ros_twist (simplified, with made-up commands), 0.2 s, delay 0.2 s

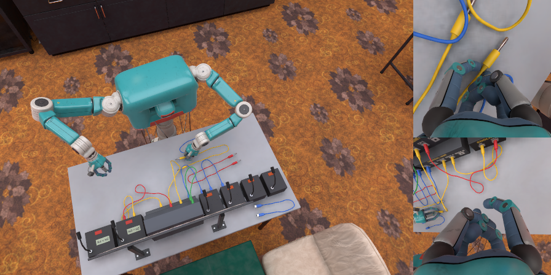R 359 -408 291, 38 18 -91, -82 -39 -42, 0, tips 0 18 96, 12 0 123, 0 -16 67, -12 0 123. L 328 27 13, -8 -49 -87, -15 -86 49, 0, tips 0 -18 95, 12 0 123, 0 16 67, -12 0 123. Base. Camera 1033 -185 1659, -42 21 -88, 42 91 1

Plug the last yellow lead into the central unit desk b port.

right_twist: {linear: {x: 0.000, y: 0.000, z: 0.000}, angular: {x: 0.00, y: 0.00, z: 0.00}}
right_gripper: {position: 0.000}
right_thumb: {thumb_x: 0.000, thumb_y: 0.000, thumb_z: 0.000}
right_index: {index_x: 0.000, index_y: 0.000, index_z: 0.000}
right_middle: {middle_x: 0.000, middle_y: 0.000, middle_z: 0.000}
right_ring: {ring_x: 0.000, ring_y: 0.000, ring_z: 0.000}
left_twist: {linear: {x: 0.000, y: 0.000, z: 0.000}, angular: {x: 0.00, y: 0.00, z: 0.00}}
left_gripper: {position: 0.000}
left_thumb: {thumb_x: 0.000, thumb_y: 0.000, thumb_z: 0.000}
left_index: {index_x: -0.071, index_y: 0.000, index_z: -0.041}
left_middle: {middle_x: 0.000, middle_y: 0.000, middle_z: 0.000}
left_ring: {ring_x: 0.071, ring_y: 0.000, ring_z: -0.041}
cmd_vel: {linear: {x: 0.000, y: 0.000}, angular: {z: 0.00}}
